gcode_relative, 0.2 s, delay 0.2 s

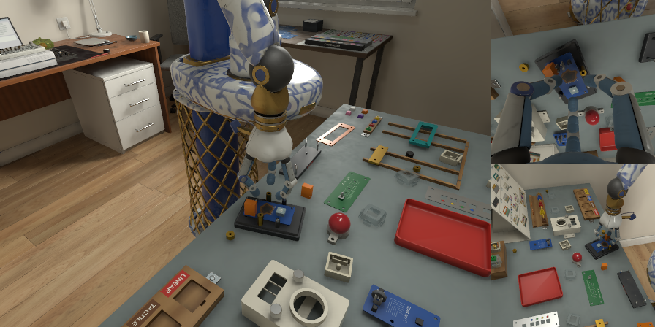R 341 -203 78, -1 2 -100, 37 93 1, 40, tips 0 -28 146, 24 14 147, -24 14 147. Base. Camera 709 -555 480, -65 52 -56, 63 78 -2

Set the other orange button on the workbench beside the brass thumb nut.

G91 G1 X-0.7 Y-16.3 Z-0.3 A0.2 B0.1 C19.0 S40.3
